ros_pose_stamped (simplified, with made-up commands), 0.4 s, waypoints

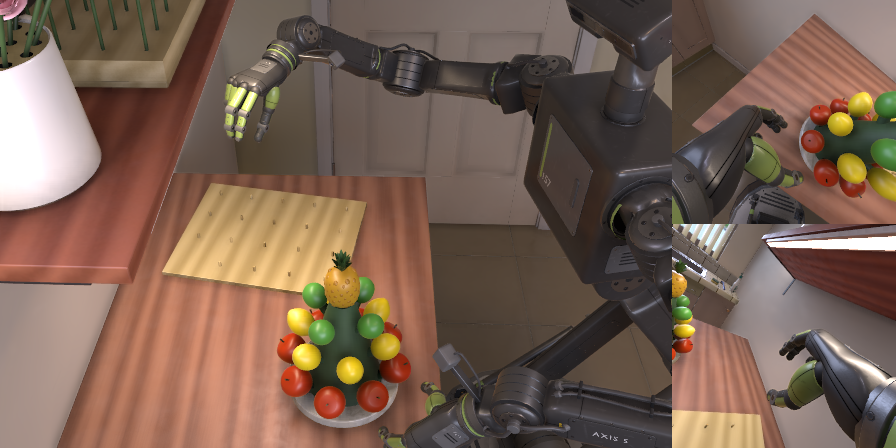R 612 -199 296, 38 43 -82, 53 63 57, 58, tips 15 10 124, 23 83 126, 6 83 126, -10 41 66, -22 39 59. L 430 292 102, 11 -78 -61, -74 -47 48, 74, tips 15 -2 125, 24 -91 126, 6 -91 125, -10 -40 65, -22 -39 57. Base. Camera 623 878 1015, -11 -74 -66, -99 17 -2
right_pose: {position: {x: 0.6118, y: -0.1986, z: 0.2955}, orientation: {x: 0.330, y: 0.895, z: 0.279, w: 0.107}}
right_gripper: {position: 0.0584}
right_thumb: {thumb_x: 0.0151, thumb_y: 0.0100, thumb_z: 0.1245}
right_index: {index_x: 0.0233, index_y: 0.0833, index_z: 0.1258}
right_middle: {middle_x: 0.0062, middle_y: 0.0835, middle_z: 0.1256}
right_ring: {ring_x: -0.0098, ring_y: 0.0405, ring_z: 0.0657}
right_little: {little_x: -0.0216, little_y: 0.0387, little_z: 0.0595}
left_pose: {position: {x: 0.4302, y: 0.2924, z: 0.1016}, orientation: {x: 0.829, y: -0.345, z: 0.222, w: 0.380}}
left_gripper: {position: 0.0745}
left_thumb: {thumb_x: 0.0151, thumb_y: -0.0018, thumb_z: 0.1246}
left_index: {index_x: 0.0239, index_y: -0.0911, index_z: 0.1256}
left_middle: {middle_x: 0.0063, middle_y: -0.0913, middle_z: 0.1254}
left_ring: {ring_x: -0.0101, ring_y: -0.0400, ring_z: 0.0651}
left_little: {little_x: -0.0217, little_y: -0.0391, little_z: 0.0572}
base: {forward: 0.0000, left: 0.0000, turn_left: 0.000}

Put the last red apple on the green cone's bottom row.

right_pose: {position: {x: 0.6120, y: -0.1986, z: 0.2954}, orientation: {x: 0.330, y: 0.895, z: 0.280, w: 0.106}}
right_gripper: {position: 0.0587}
right_thumb: {thumb_x: 0.0150, thumb_y: 0.0096, thumb_z: 0.1245}
right_index: {index_x: 0.0233, index_y: 0.0831, index_z: 0.1258}
right_middle: {middle_x: 0.0062, middle_y: 0.0841, middle_z: 0.1256}
right_ring: {ring_x: -0.0099, ring_y: 0.0408, ring_z: 0.0649}
right_little: {little_x: -0.0212, little_y: 0.0392, little_z: 0.0592}
left_pose: {position: {x: 0.4118, y: 0.3120, z: 0.1081}, orientation: {x: 0.832, y: -0.338, z: 0.224, w: 0.379}}
left_gripper: {position: 0.0744}
left_thumb: {thumb_x: 0.0155, thumb_y: -0.0016, thumb_z: 0.1245}
left_index: {index_x: 0.0239, index_y: -0.0913, index_z: 0.1256}
left_middle: {middle_x: 0.0062, middle_y: -0.0919, middle_z: 0.1251}
left_ring: {ring_x: -0.0102, ring_y: -0.0400, ring_z: 0.0654}
left_little: {little_x: -0.0214, little_y: -0.0390, little_z: 0.0599}
base: {forward: 0.0000, left: 0.0001, turn_left: 0.000}
